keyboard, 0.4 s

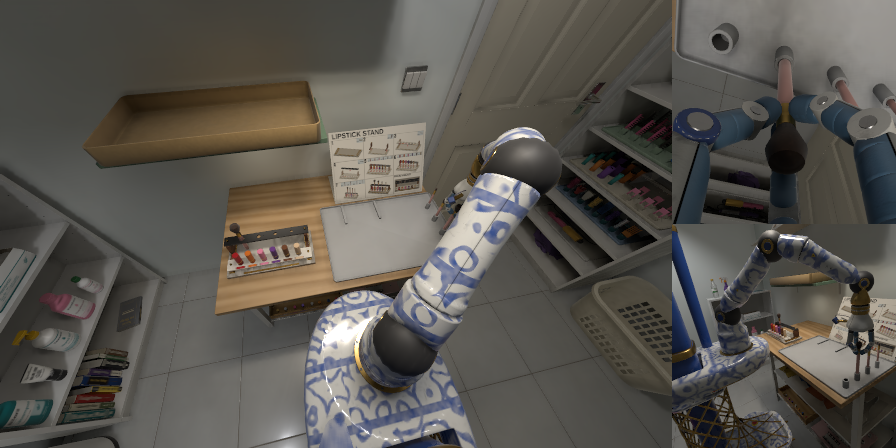R 435 629 518, 1 100 1, -2 -1 100, 8, tips 0 -11 146, 11 6 146, -11 6 146. Base. Head -11 54. Camera 771, 0 80 59, 100 0 0

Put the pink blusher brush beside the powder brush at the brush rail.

> a53 r60 s5 x8
